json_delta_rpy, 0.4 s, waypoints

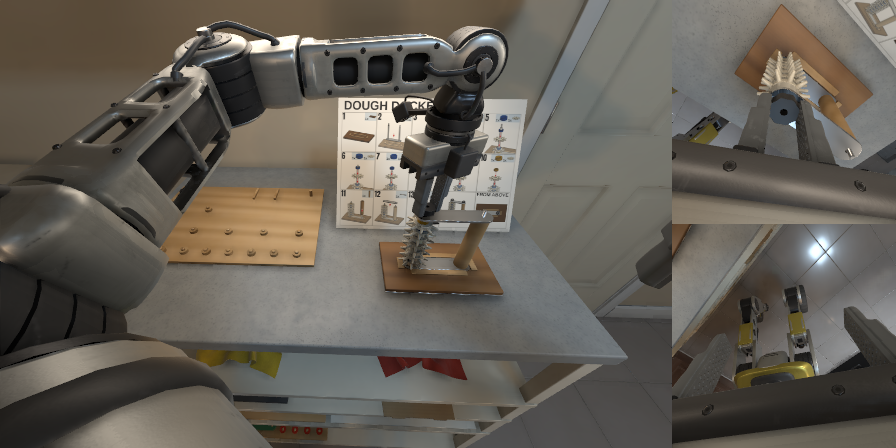R 319 -121 288, 0 0 -100, 0 -100 0, 110. L 483 122 162, 0 0 -100, 86 -51 0, 25. Base. Head 35 40. Camera 110 49 413, 63 44 -64, 57 -82 0

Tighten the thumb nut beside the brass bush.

{"right": {"position": {"x": -0.1, "y": 0.2, "z": 0.3}}, "left": {"position": {"x": -1.4, "y": 0.3, "z": 0.0}, "rotation": {"roll": 0.0, "pitch": 0.0, "yaw": -47.5}, "grip": 0.15}}
